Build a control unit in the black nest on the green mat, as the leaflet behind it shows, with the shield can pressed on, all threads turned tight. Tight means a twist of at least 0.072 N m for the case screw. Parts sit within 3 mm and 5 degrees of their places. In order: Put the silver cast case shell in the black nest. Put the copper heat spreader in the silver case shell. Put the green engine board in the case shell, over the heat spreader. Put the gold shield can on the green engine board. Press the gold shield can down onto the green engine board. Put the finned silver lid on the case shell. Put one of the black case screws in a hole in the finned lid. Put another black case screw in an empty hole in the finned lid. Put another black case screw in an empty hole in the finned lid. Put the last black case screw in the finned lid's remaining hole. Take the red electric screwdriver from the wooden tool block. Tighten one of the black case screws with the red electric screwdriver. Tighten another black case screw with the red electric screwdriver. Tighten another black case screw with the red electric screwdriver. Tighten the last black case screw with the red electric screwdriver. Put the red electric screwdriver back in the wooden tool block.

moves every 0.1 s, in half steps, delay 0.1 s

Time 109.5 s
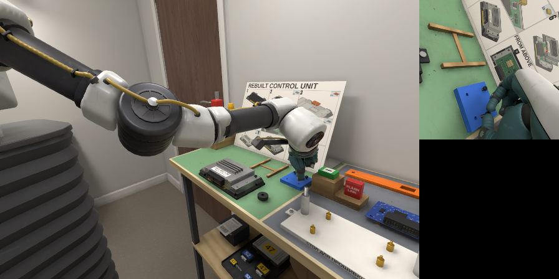C519 R560581382519598506528489595000t517535606i519554608m506544568r490541561l478540555e472517332

R458462495498518498500
R444470495500526498500
R430480495500534500500
R424488496500536502500
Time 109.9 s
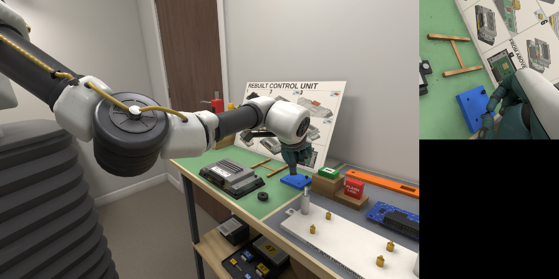C519 R552575381521598502540490591000t517535606i519554608m506544568r490541561l478540555e465520314

R420496498500538500500
R420498498502540500500
R420498498502540500500
R422498496500540500500
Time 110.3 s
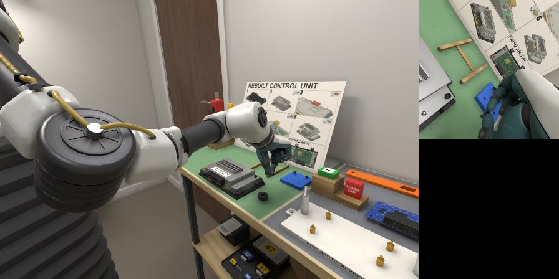C519 R538574380520598498560490580000t517535606i519554608m506544568r490541561l478540555e458522305

R424498496500540500500
R426498496500540500500
R432500495500534500500
R442504496500528500500
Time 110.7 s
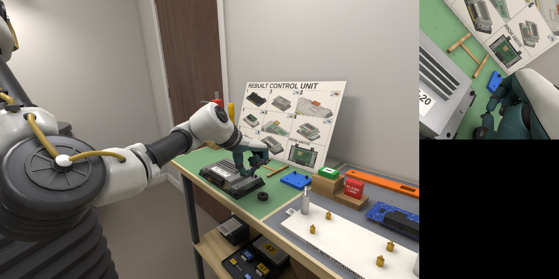C519 R523574379519598493579489560000t517535606i519554608m506544568r490541561l478540555e448529302

R458510499500518502500
R474514501
R486516500
R494512501498502500500
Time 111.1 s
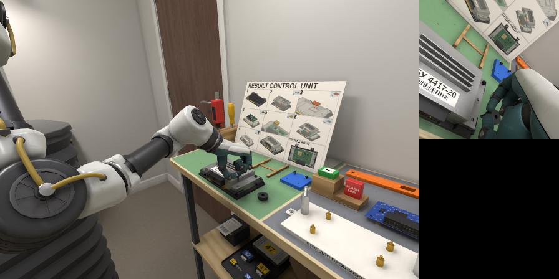C519 R514576378517598491587489549000t517535606i519554608m506544568r490541561l478540555e439536304

R498506502
hold
hold
hold
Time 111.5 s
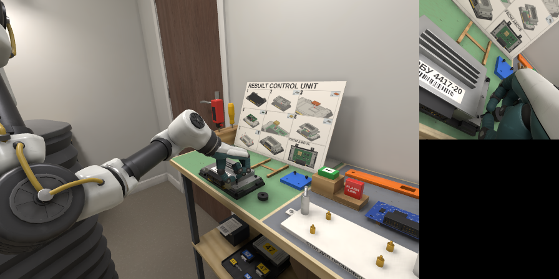C519 R513578378517598490587490548000t517535606i519554608m506544568r490541561l478540555e438537305

hold
hold
R502500502
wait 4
R498500502
R498504502
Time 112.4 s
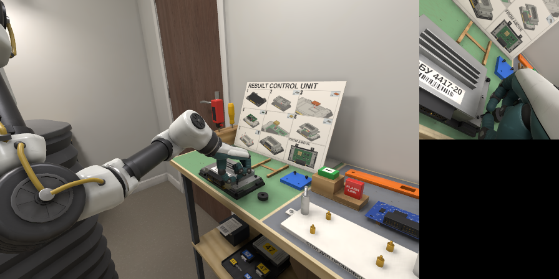C519 R514578379517598490587490548000t517535606i519554608m506544568r490541561l478540555e438537306

R498504502
R500502502
R500502502
hold
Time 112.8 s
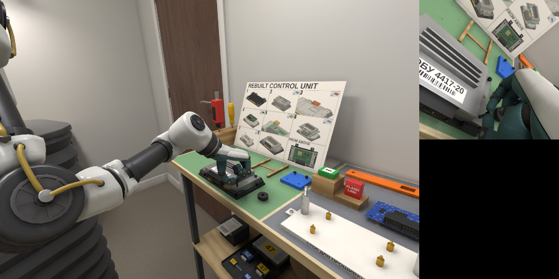C519 R514579379517598490587490548000t517535606i519554608m506544568r490541561l478540555e437538306

R498500502
R498500502
hold
R498500502
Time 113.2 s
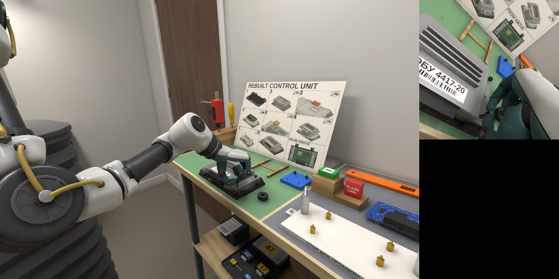C519 R514580379517598490587490548000t517535606i519554608m506544568r490541561l478540555e437538306

R500500502
R500500502
R500500502
R498502502
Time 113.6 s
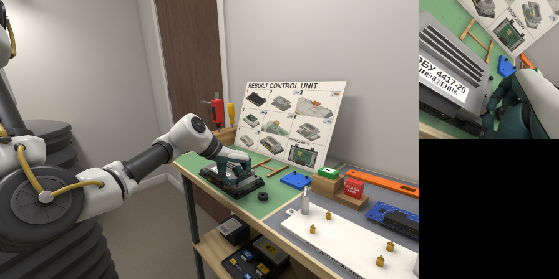C519 R514580379517598490587490548000t517535606i519554608m506544568r490541561l478540555e437538307

R498502502
R498502502
R498502502
R500502502
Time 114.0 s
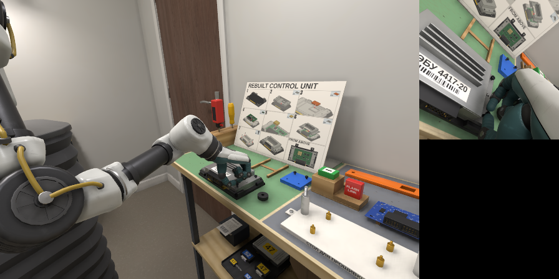C519 R514581379517598490587490548000t517535606i519554608m506544568r490541561l478540555e436538307

hold
hold
hold
Rt500501500i500498499
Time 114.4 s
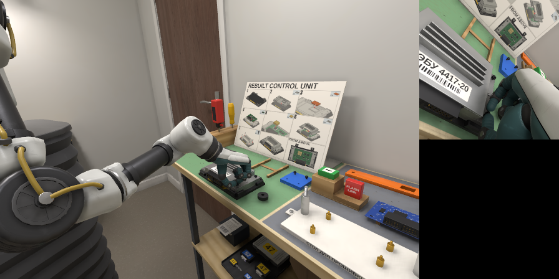C519 R514582379517598490587490548000t517535606i519554608m506544568r490541561l478540555e436539307

Rt500501500i500499500
Rt500498500i500502500
Rt500496501i499504500
Rt500496500i499507500m500500501r500500501
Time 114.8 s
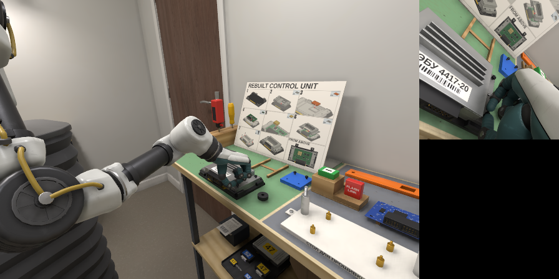C519 R514582379517598490587490548000t517534606i519554608m506544568r490541561l478540555e436539307

Rt500499500m500500502r500500502l500500502
Rt500501500m500500502r500499503
Rm500500502r500500502
R498494502m500500502r500500502l500500502
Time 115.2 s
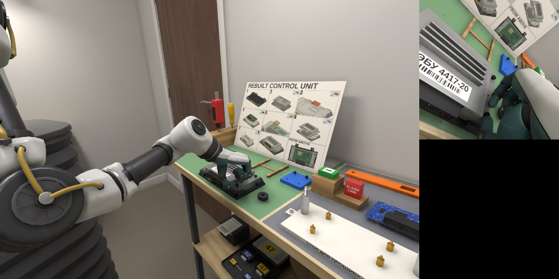C519 R514582379517598490587490548005t517532607i518561608m507543571r490540564l478540557e436539307

R498484502m500500502r500500502
R498474502m500500502
R498468502m500500502l501499501
R498470502
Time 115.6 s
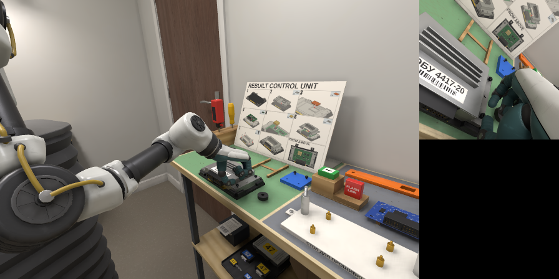C519 R514579379518598490587489548005t517532607i518561608m507543573r490540566l478540559e437538306

R498480502
hold
hold
R511488506
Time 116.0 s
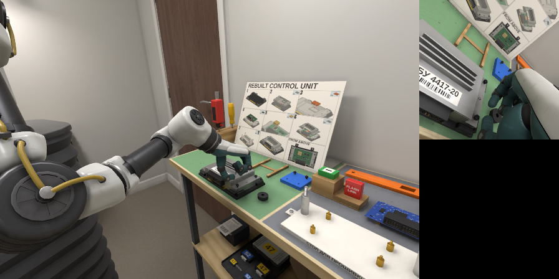C519 R514576379517598490587490548005t517532607i518561608m507543574r490540566l479539559e439536305

R527480512
R552484521
R573496528
R590502536
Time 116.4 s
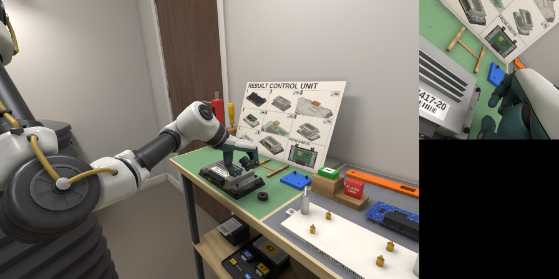C519 R521574381517598490587490548005t517532607i518561608m507543574r490540566l479539559e443536308

R598502539
R602502540
R602502540
R598502537
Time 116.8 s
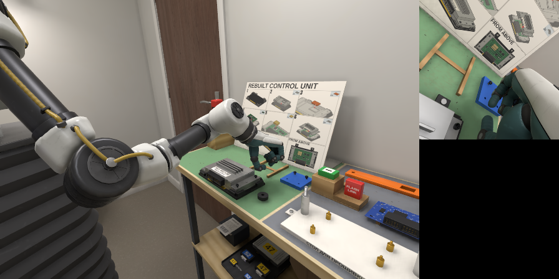C519 R543575389517598490587490548005t517532607i518561608m507543574r490540566l479539559e453535329

R590502534
R573508528
R556514521
R536518515500498498500
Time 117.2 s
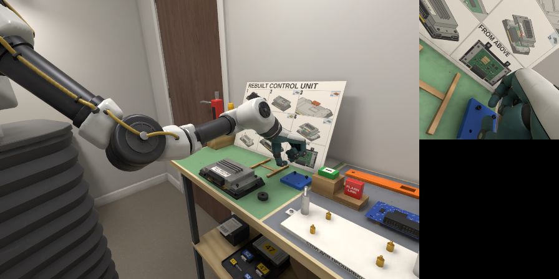C519 R559577395517598490587490548005t517532607i518561608m507543574r490540566l479539559e460529347

R523518509
R510512503
R502502500
hold
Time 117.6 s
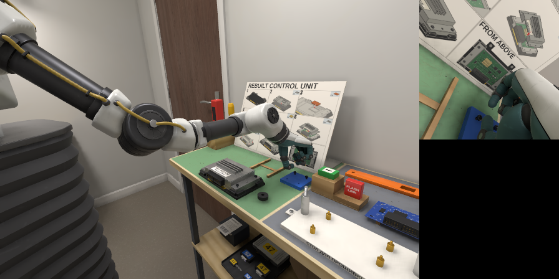C519 R562581396517598490587490549005t517532607i518561608m507543574r490540566l479539559e462527352

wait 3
R496496497
hold
R496494497
hold
hold
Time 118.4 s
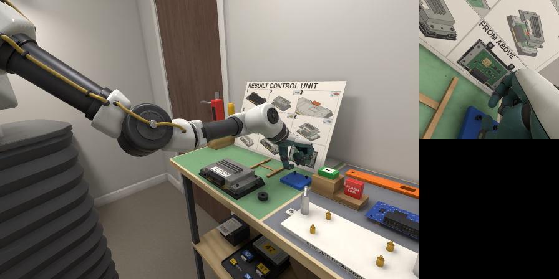C519 R562580396517598490587490549005t517532607i518561608m507543574r490540566l479539559e462527352

hold
R496504497
R496512497500502500500
R496516499
R498512502
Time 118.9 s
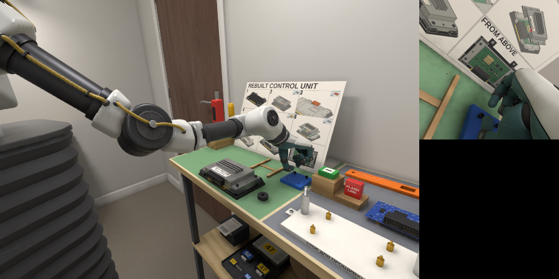C519 R562583396517598490587490548005t517532607i518561608m507543574r490540566l479539559e462527353

R496512499
R496510499
hold
R498498500
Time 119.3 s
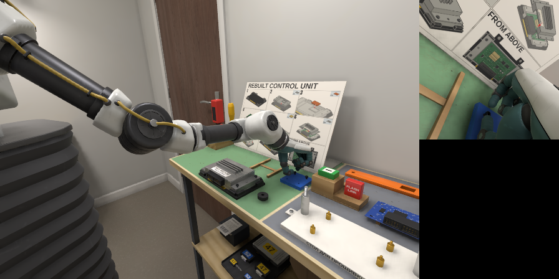C519 R562586396517598490587490548005t517532607i518561608m507543574r490540566l479539559e462527354

hold
Rt500505500i501495500
hold
Ri500495500
Ri500495500
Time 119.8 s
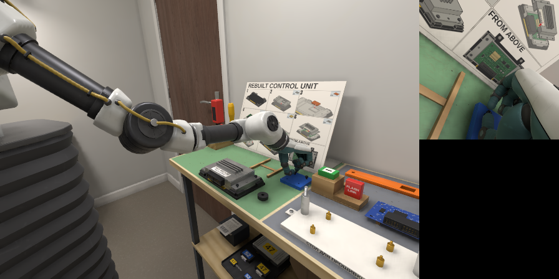C519 R562586396517598490587490548000t517536607i519557608m507543574r490540566l479539559e462527354

Rt500496500i500499500
Rt500499498i500498498m500500499r500500499l500500499
Rm500500497r500500497l500500498
Rt500502499i500497499l500500497
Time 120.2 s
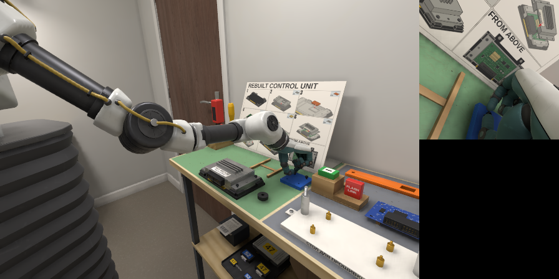C519 R562586396517598490587490548000t517535606i519555607m507543573r490540565l479539559e462527354

R496490497m500500497r500500497
R496482499r500501498l500501498
R496474499t501503499m500500498
R496468499r500501499
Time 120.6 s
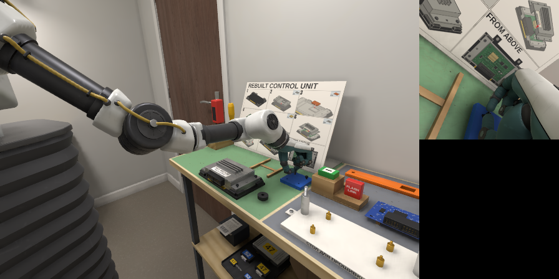C519 R562583396517598490587490548000t517535606i519554608m507543569r490541562l478540555e462527353

R496472497
hold
hold
hold
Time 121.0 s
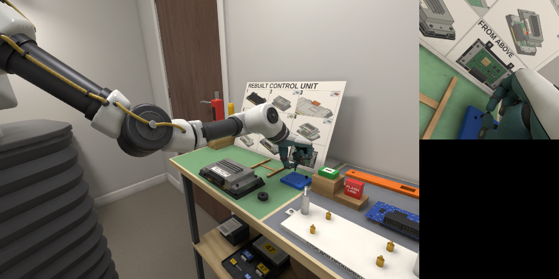C519 R562580395517598490587490548000t518535606i519554608m507543569r490541561l478540555e462527351

R490478503
R477460505500496500500
R450444510500492498500
R424446514500486500500
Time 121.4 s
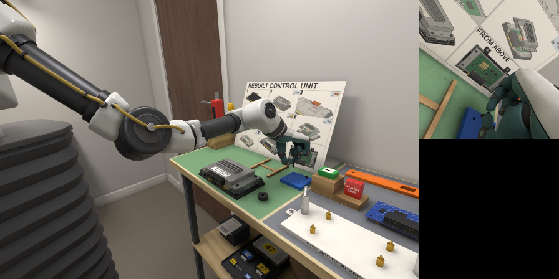C519 R558574397518598490586489550000t518535606i519554608m507543569r490541561l478540555e460529347

R398462523500482500500
R387482528500480500500
R377496530502478502500
R377498530502478502500
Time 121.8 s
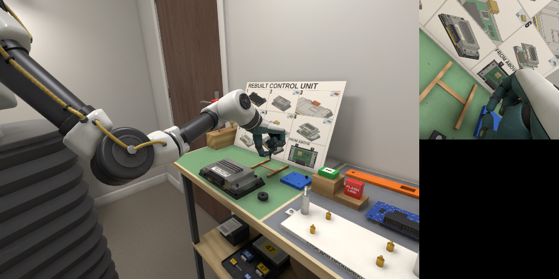C519 R540570401520598492580489559000t518535606i519554608m507543569r490541561l478540555e454535338

R377500530500478502500
R379500531500478500500
R379500531500478500500
R379498531500478502500
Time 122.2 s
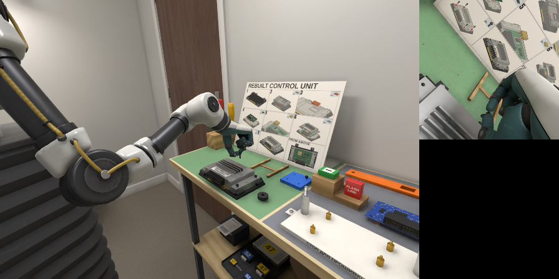C519 R514570408520598496569489572000t518535606i519554608m507543569r490541561l478540555e437544333

R391500528500480502500
R406506524500484502500
R429516519500488500500
R446524513
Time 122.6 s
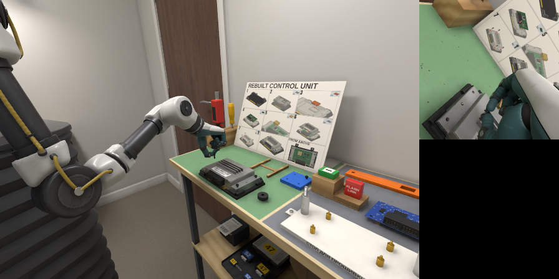C519 R495572413520598498560489579000t518535606i519554608m507543569r490541561l478540555e422549337

R464528509500496500500
R475526507
R485518504
R492512503
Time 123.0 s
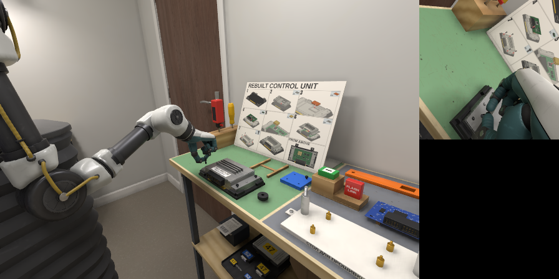C519 R490577414520598499559489580000t518535606i519554608m507543569r490541561l478540555e415551338

hold
hold
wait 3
R500500502
hold
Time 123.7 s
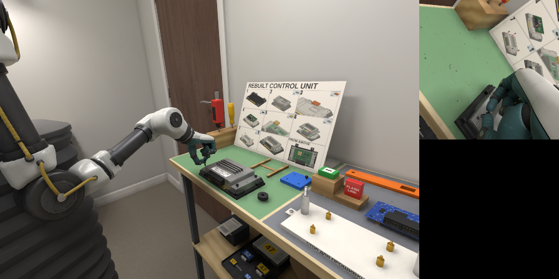C519 R489578414520598499559489580000t518535606i519554608m507543569r490541561l478540555e415551338

hold
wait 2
R498500500
R498504498
R498506498
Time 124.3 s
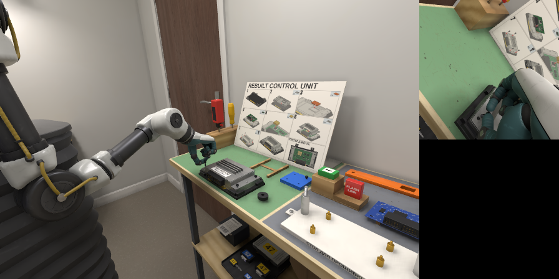C519 R490579414520598499559489580000t518535606i519554608m507543569r490541561l478540555e415551338

R498504498
hold
R498500502t499503499i500497498r500500499
R498500502
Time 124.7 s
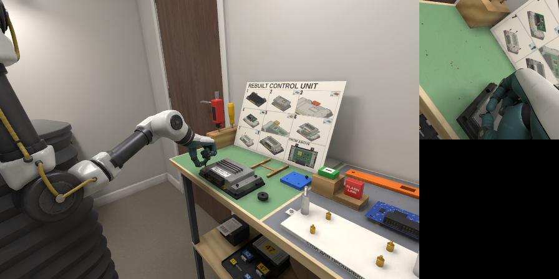C519 R490580414520598498559489580000t517535606i519554608m507543569r490541561l478540555e414551337

R498500502
hold
R500500502
hold
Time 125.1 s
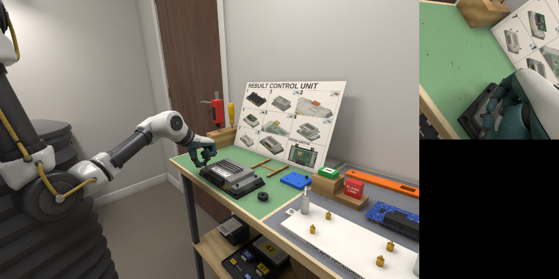C519 R490580414520598499559489580000t516535607i519554608m507543569r490541560l478540555e414551337

R498500502
R498500500
R498502500
R498502500
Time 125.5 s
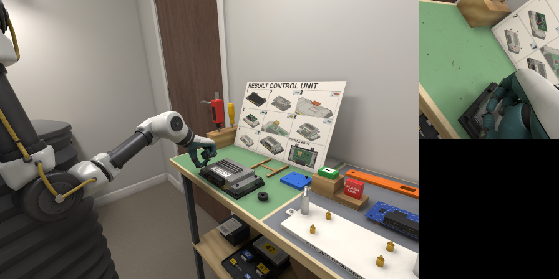C519 R490581414520598499559489580000t516535607i519554608m507543569r490541560l478540555e414551337

R498502502
R498504502
hold
hold
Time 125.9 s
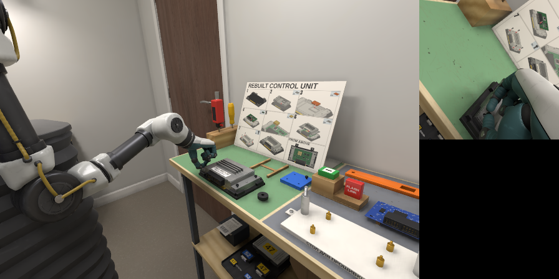C519 R490582414520598499559489580000t516535607i519554607m507543569r490541560l478540555e414551337

hold
hold
hold
Rt501501500i500499500
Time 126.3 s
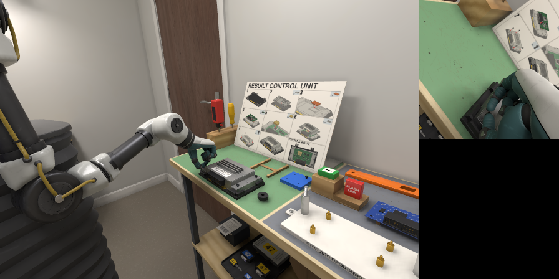C519 R489582414520598499559489580000t516535606i519554608m507543569r490541560l478540555e414551337

Rt499500500i500499500
Rt500498500i500502500
R498498502t500495500i500504500
Rt500497500
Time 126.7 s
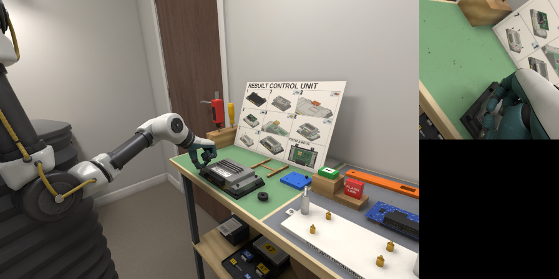C519 R490582414520598498559489580000t516534606i519555608m507543569r490541560l478540555e414551337

Rt500499500i499505500m500500502r500500502l500500502
Rt501501500m500500504l501499503
Rm500500504
Rr500500502l500499502
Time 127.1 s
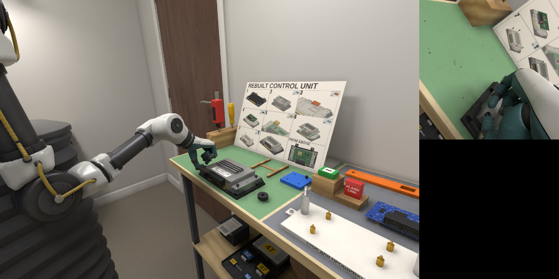C519 R489582414520598499559489580004t517533606i518561608m507543572r490541563l479539558e414551337

Rm499500502l500500502
R498490500r500500502
R498480500r500500502
R498470500
R500468502r500499501
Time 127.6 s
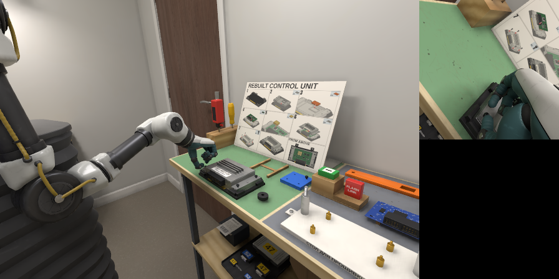C519 R489580414520598499559489580004t517533606i518561608m506543574r490541565l479539560e414551337

R500472502
hold
hold
hold
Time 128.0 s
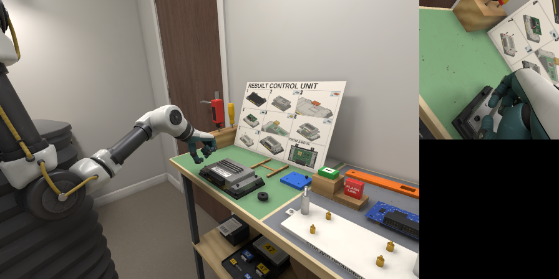C519 R490576414520598499559489580004t517533606i518561608m506543574r490540566l479539560e415551338

R511486495
R530476490
R561470482498498498500
R586472473498496498500
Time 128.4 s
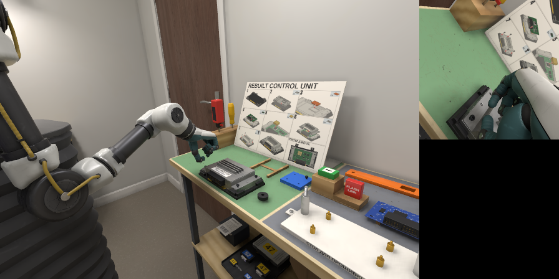C519 R493573413520598499558489580004t517533606i518561608m506543574r490540566l479539560e423549335

R603472467498496498500
R610472464498496498500
R614478462
R612484462498496498500
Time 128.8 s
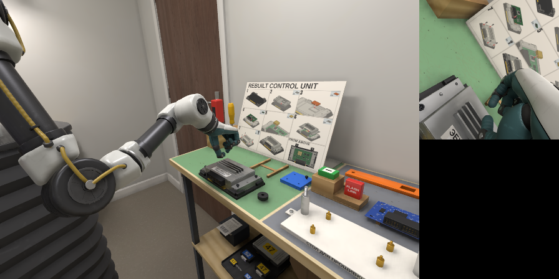C519 R514568406522598498556490582004t517533606i518561608m506543574r490540566l479539560e445540325

R612494462499496496500
R614502462499496496500
R614514462499498496500
R610522464499498496500
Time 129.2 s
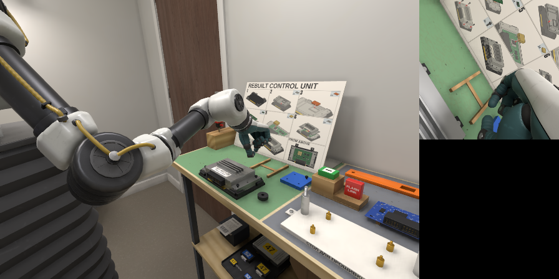C519 R537568398523597497554490584004t517533606i518561608m506543574r490540566l479539560e458531324

R607528466499496496500
R603530467498496498500
R585528471498498498500
R563528478498498498500
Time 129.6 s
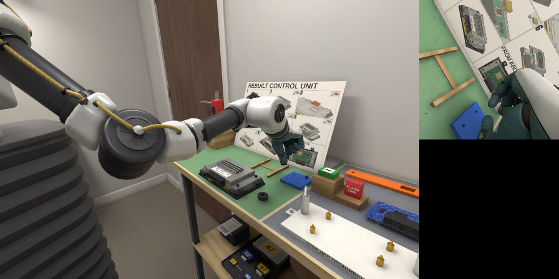C519 R557574392524597497552490585004t517533606i518561608m506543574r490540566l479539560e464526332

R542528485
R527524491
R513514496498500498500
hold
